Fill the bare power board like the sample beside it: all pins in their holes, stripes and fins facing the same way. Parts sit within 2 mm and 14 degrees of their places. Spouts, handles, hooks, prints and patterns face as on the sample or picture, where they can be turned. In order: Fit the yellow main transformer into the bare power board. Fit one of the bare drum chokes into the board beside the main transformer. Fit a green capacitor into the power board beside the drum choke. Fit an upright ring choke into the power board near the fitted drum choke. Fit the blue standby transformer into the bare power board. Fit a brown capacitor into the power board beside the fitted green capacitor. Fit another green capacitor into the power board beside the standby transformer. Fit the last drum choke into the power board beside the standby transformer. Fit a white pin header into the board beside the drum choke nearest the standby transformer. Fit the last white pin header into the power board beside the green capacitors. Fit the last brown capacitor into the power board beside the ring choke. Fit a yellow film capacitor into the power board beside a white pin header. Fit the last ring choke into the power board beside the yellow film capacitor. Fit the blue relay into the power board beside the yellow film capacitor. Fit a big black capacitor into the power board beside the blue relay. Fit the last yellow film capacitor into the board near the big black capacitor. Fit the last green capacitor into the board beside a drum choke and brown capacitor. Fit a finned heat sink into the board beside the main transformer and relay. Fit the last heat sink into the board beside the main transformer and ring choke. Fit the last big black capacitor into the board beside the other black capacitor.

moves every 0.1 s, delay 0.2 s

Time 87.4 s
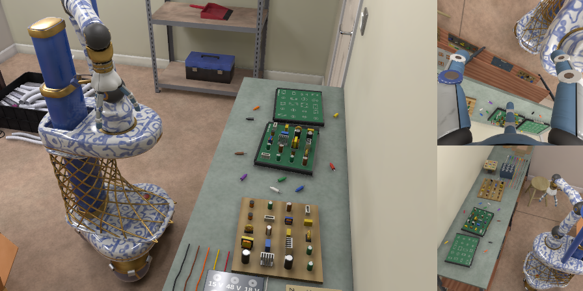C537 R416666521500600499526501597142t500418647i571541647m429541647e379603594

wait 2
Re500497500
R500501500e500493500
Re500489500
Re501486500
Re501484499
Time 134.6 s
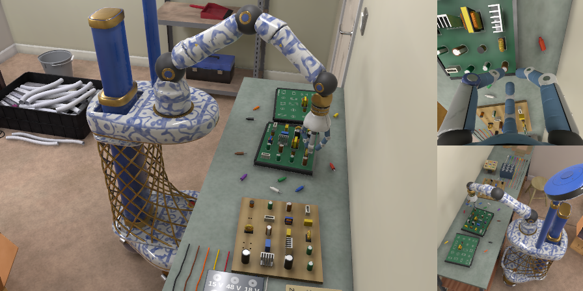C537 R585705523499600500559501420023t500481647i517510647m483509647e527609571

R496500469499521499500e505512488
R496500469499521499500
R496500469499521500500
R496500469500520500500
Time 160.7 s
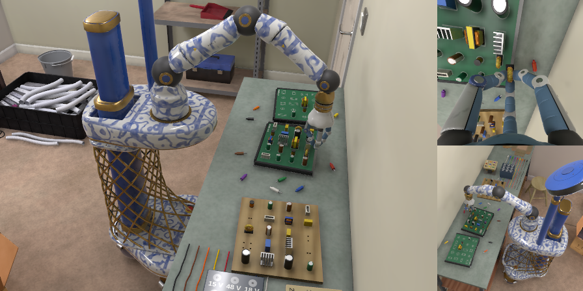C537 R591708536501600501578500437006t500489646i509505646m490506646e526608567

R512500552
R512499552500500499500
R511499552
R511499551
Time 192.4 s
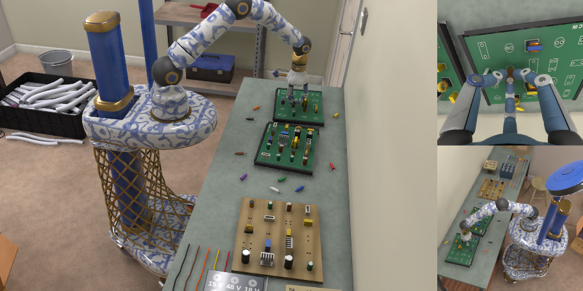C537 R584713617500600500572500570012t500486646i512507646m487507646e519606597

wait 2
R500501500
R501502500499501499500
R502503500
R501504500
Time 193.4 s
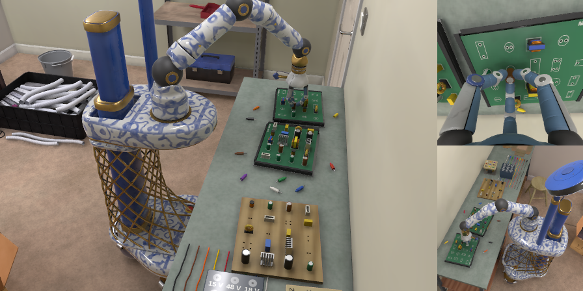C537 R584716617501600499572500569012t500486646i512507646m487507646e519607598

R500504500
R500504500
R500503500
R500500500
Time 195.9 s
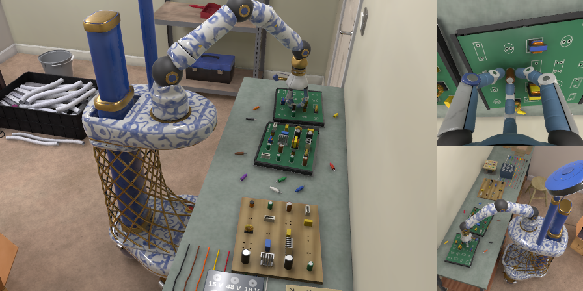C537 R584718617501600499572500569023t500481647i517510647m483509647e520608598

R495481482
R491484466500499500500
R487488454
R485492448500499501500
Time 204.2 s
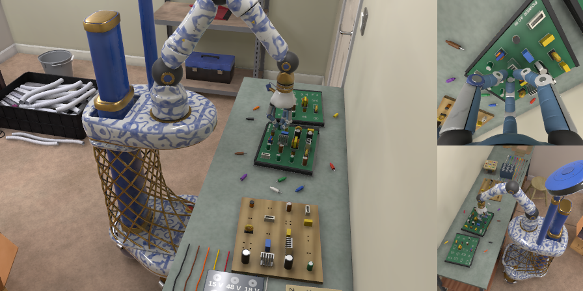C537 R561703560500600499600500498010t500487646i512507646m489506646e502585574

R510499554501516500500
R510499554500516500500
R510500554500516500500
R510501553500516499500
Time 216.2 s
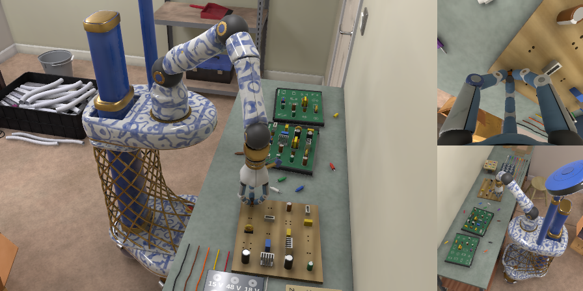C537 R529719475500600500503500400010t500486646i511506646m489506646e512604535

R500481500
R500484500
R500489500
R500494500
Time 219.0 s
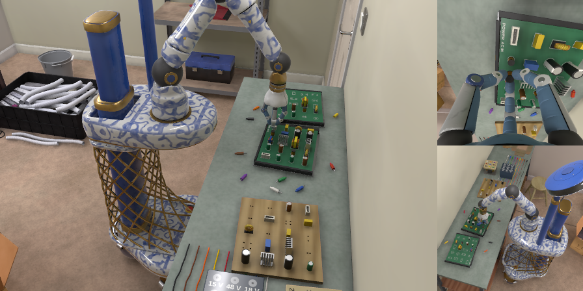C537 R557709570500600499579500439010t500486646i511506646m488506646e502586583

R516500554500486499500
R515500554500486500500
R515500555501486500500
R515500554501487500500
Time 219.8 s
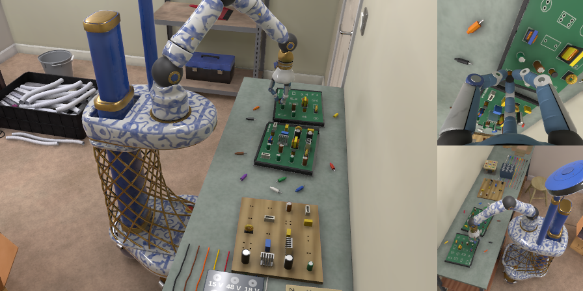C537 R569709616500600500597500475010t500486646i511506646m488506646e506595601

R515500550501487500500
R512504541501488500500
R508509530500490499500
R504514516501494499500
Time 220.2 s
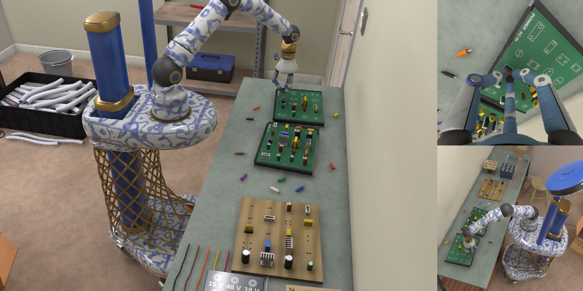C537 R576709638500600499600500493010t500486646i511506646m488506646e510604610

R501516506
R501513500
R500508499
R500504499
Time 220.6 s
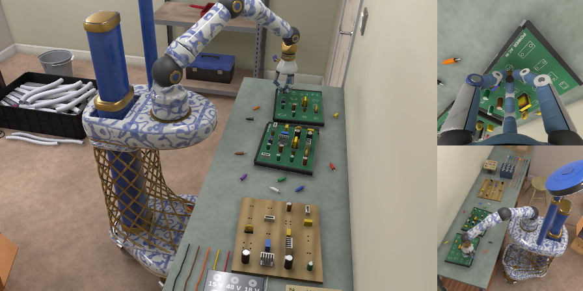C537 R577715644500600500600500501010t500486646i511506646m488506646e513611614

hold
hold
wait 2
R500500500
R499502500
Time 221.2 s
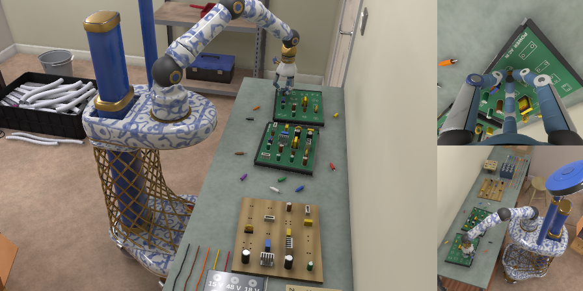C537 R577716644501600500600499501010t500486646i511506646m488506646e514612614

R499504500
R500504500499501501500
R500504500
R500504500500500500500
R499505500
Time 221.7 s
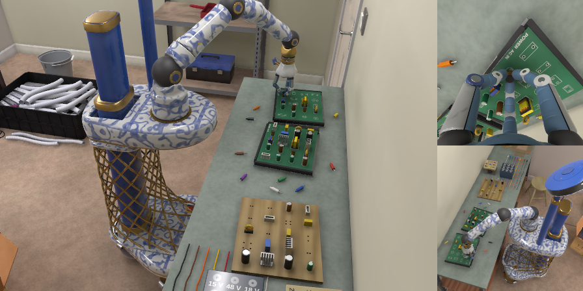C537 R577718644500600500600500500010t500486646i511506646m488506646e514612615

R500504499
R500504500
R500504500
R500503500
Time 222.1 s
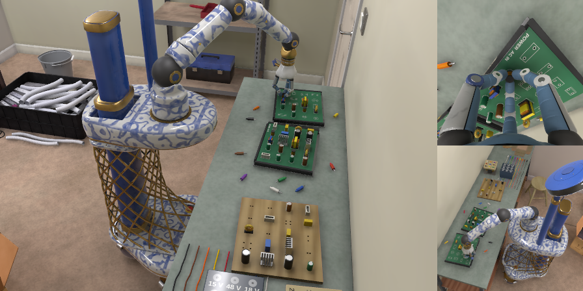C537 R577720644500600500600500500010t500486646i511506646m488506646e514613615

R500500500
hold
R500500500
hold
hold
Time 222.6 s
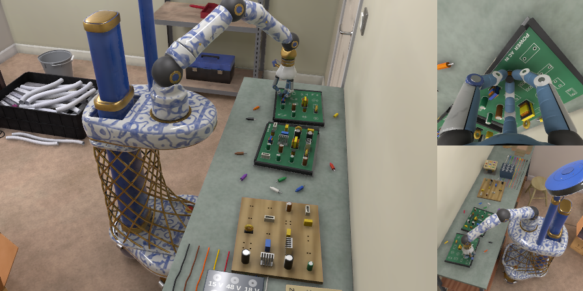C537 R577720644500600500600500500010t500486646i511506646m488506646e515614615

hold
Rt500505498i494497497m506497497
Rt500501499i498499499m502499499
Rt500499500i501500500m499500500
Rt500499500i501501500m499501500
Rt500498500i501501500m498501500
Rt500498500i502501500m498501500
Rt500498500
Ri503501500m498501500
Ri502501500
Rt500499500i502501500m499501500
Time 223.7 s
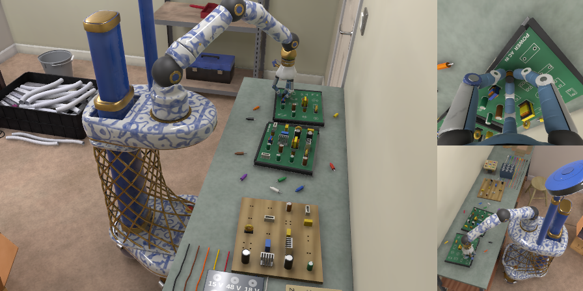C537 R577720644500600500600500500017t500483646i514508646m485508646e515614615

Ri501501500
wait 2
R500496500
R500491500
R500484499
R500479497500501500500t500498500i502501500m498501500
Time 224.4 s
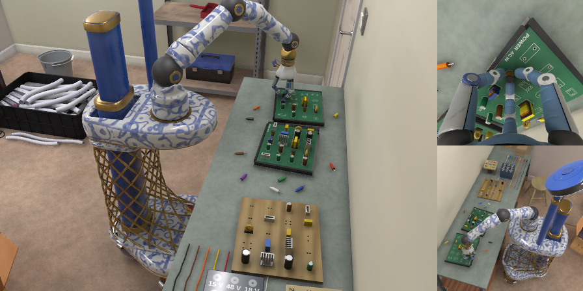C537 R577720644500600500600500500020t500482646i516509646m484509646e514614615

R499477486500505500500
R499478472500510500500
R499483459500513500500
R499489451500513501500
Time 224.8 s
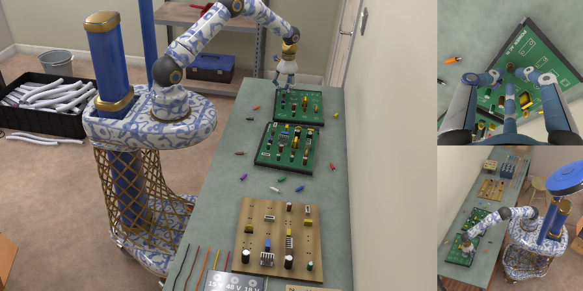C537 R577712642500600500600500497023t500480646i517510646m483509646e512609613

R499494447500513501500
R499496446500513500500
R499498446499513500500
R499499446499513500500
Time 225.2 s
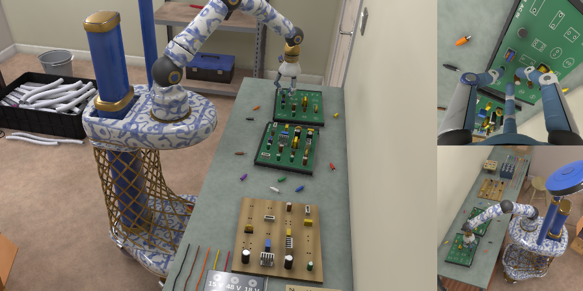C537 R577707623500600500598500479024t500480646i518510646m482510646e510600604

R499499446500514500500
R499499447500514500500
R499499446499513501500
R499499447499513501500
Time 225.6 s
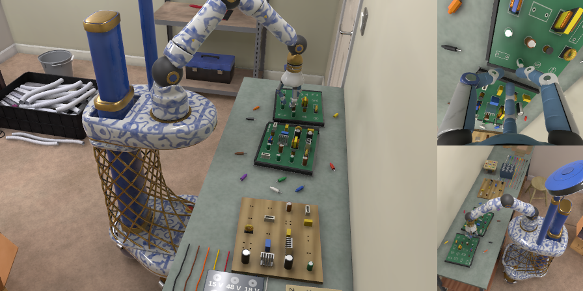C537 R576706600501600500592500460024t500480646i518510646m482510646e510596595

R499499447500514500500
R498499447500513500500e504500483
R498499446500513500500
R499499447499513500500
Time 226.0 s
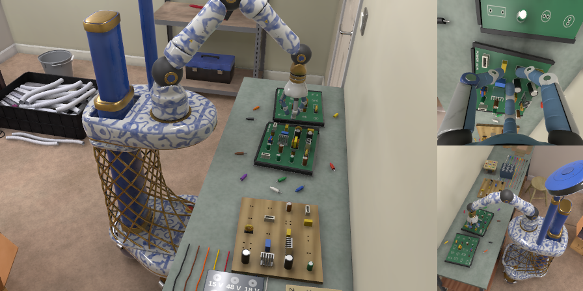C537 R576706578500600500582500443025t500480646i518510646m482510646e511594586

R499499447499514500500
R499500446500514500500
R499500446500513500500
R499499446499513500500
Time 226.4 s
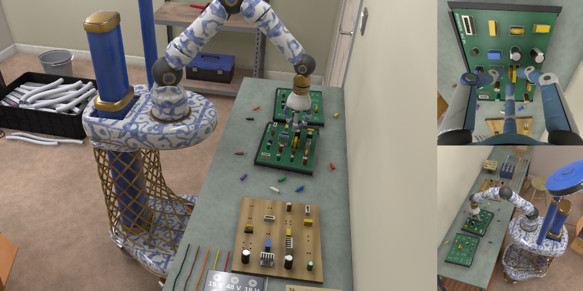C537 R575706555500600500570500428025t500480646i518510646m482510646e514595578

R499499447499513500500
R499499446500513500500
R499499446500513500500
R499499447500514500500
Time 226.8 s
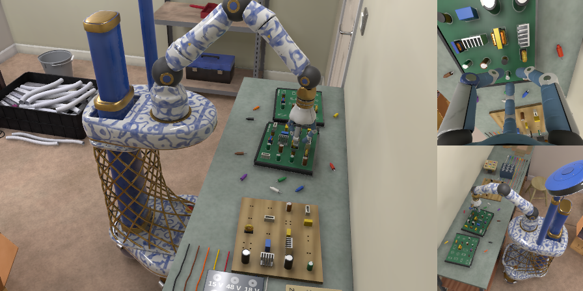C537 R575705533500600500555500416025t500480646i518510646m482510646e517598569

R499499447499514500500
R499500446499513499500
R500500446499513499500
R499500447500513500500
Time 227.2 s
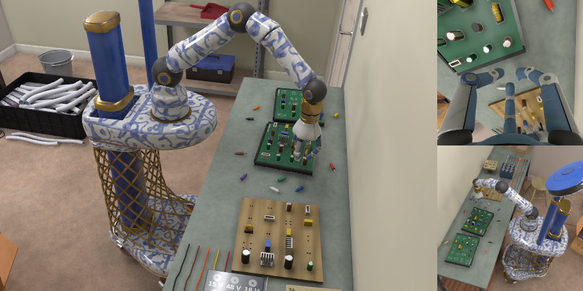C537 R574705510499600500537501407025t500480646i518510646m482510646e521604557

R499502447500513500500
R499504448499513499500
R499506453499514499500
R499508461499513500500
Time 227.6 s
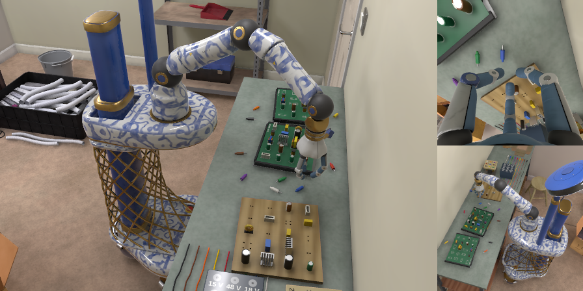C537 R574705488499600501519501402025t500480646i518510646m482510646e523613544

R500510474499513500500
R500512485499513500500
R500510494500512499500
R500507497500510499500
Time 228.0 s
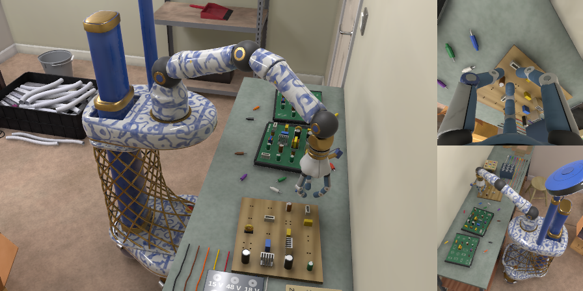C537 R573709471499600500500500400025t500480646i518510646m482510646e524624532

R500504500
R500501500499502500500
R500500500
hold
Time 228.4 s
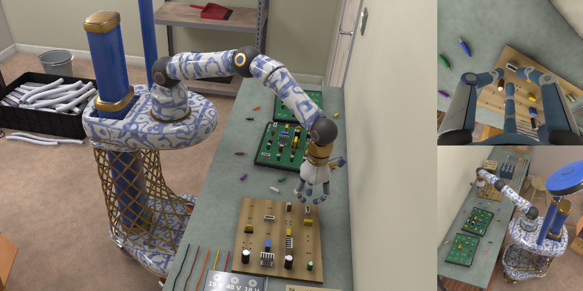C537 R573712470500600500486500401025t500480646i518510646m482510646e524627530

hold
hold
R500503501
R501508502
R501512502e505507501
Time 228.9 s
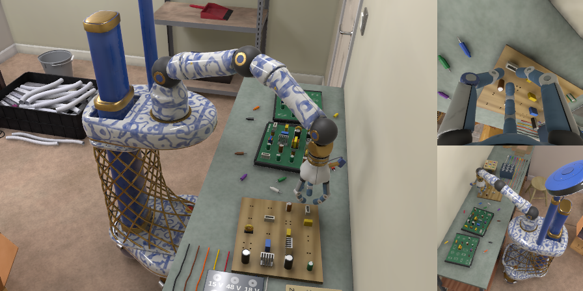C537 R573712470500600500485500401025t500480646i518510646m482510646e525627531

R500513501e505508500
R500515500e503508499
R500515500e503509498
R500512500
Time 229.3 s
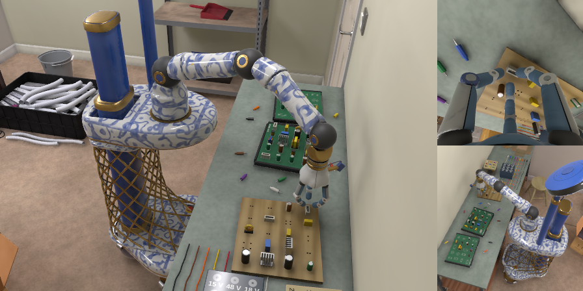C537 R574718470500600500485500401025t500480646i518510646m482510646e526629531

R500510500
R500507500
R500504500
hold
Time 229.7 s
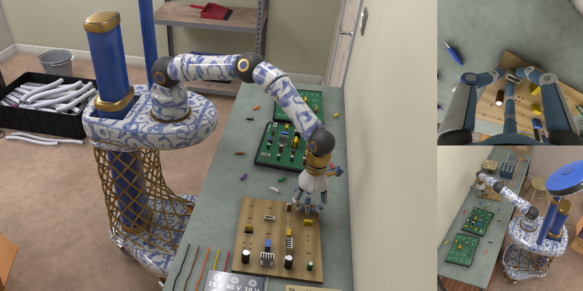C537 R574723470500600500485500401025t500480646i518510646m482510646e527632531

R500500500
Rt500502500i498499500m502499500
R500500500501500500500t500504500i496498500m504498500
Rm504498500
Rt500504500i496498500m504498500
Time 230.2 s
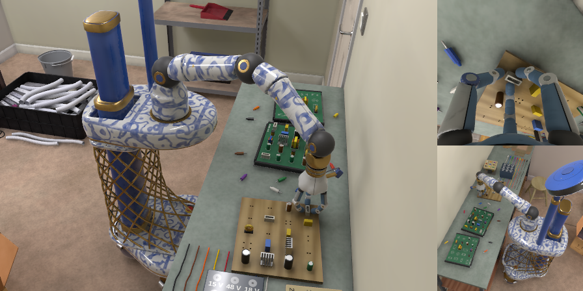C537 R574723470500600500485500401023t500481646i517510646m483509646e527633531

Rt500504500i496498500m504498500
Rt500504500i496498500m504498500
Rt500499500i499499499m501499499
Rt500502498i495497497m505497497
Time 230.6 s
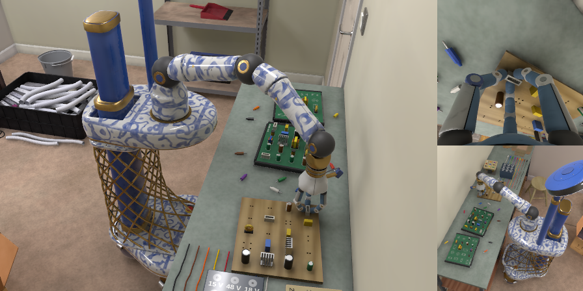C537 R574723470500600501485501401014t500485646i513508647m487507647e526633530

Rt500506497i491495495m509495495
Rt500507497i490495495m510495495
hold
hold
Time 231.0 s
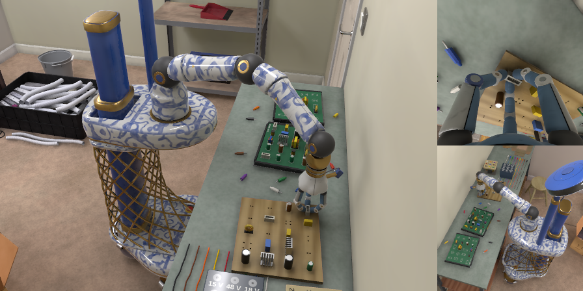C537 R574723470500600501485501401012t500486646i512506646m488506646e526633530

R500497500
R500494500
R500490500
R500486500
R500479500
